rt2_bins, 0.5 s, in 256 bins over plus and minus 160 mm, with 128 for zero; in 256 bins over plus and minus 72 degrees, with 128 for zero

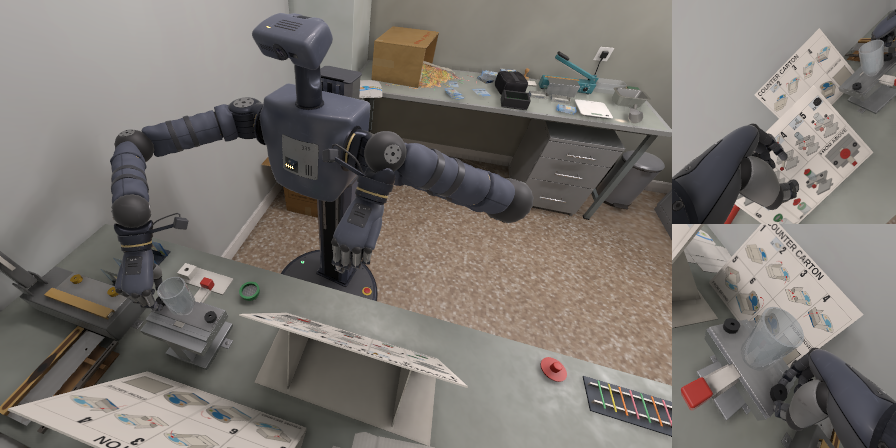R 609 -95 151, 0 0 -100, 84 54 0, 8, tips 12 30 124, 17 64 125, 7 44 67, -10 40 59, -21 40 54. L 401 299 314, 0 0 -100, -100 0 0, 18, tips 16 -24 124, 15 -70 125, 6 -44 74, -10 -40 66, -21 -39 60. Base. Camera 752 461 811, -62 -33 -72, -48 88 0

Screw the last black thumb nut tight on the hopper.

0 129 125 128 128 128 75 255 130 129 128 128 128 128 128 128 126 128 129 126 127 129 126 128 128 128 128 128 128 206 128 128 128 128 128 128 128 128 128 128 128 128 128 128 128 128 128 128
